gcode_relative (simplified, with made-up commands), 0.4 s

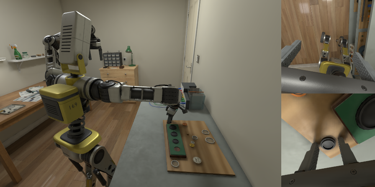R 395 -448 24, 1 19 -98, -100 5 0, 41. L 368 166 453, 0 0 -100, 0 -100 0, 110. Base. Camera -421 -664 591, 81 45 -39, 47 -88 -4

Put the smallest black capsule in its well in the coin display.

T1 G91 G1 X0.2 Y0.3 Z-0.5 A0.0 B0.0 C0.0 S20.4
